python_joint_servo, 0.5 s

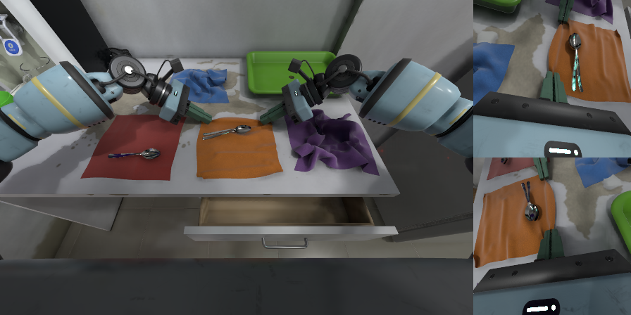R joints 113 39 -81 85 -60 57 -59, 598 -85 138, -1 77 -64, 100 1 0, 2. L joints 110 39 -77 85 -63 58 -57, 600 87 138, 1 -77 -64, -100 -1 0, 2. Torso joints 239. Base. Head 0 57. Camera 233 0 496, 54 0 -84, 0 -100 0
right.servo_j([1.968, 0.686, -1.417, 1.480, -1.041, 0.989, -1.028])
right.gripper.move(0.002)
left.servo_j([1.924, 0.686, -1.348, 1.487, -1.103, 1.011, -0.990])
left.gripper.move(0.002)
torso.move(0.239)
base.move(0.000, 0.000, 0.000)
head.move(-0.002, 1.001)

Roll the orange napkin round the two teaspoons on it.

right.servo_j([1.986, 0.723, -1.423, 1.566, -1.094, 0.936, -0.990])
right.gripper.move(0.004)
left.servo_j([1.935, 0.722, -1.350, 1.566, -1.154, 0.965, -0.970])
left.gripper.move(0.004)
head.move(-0.004, 0.999)
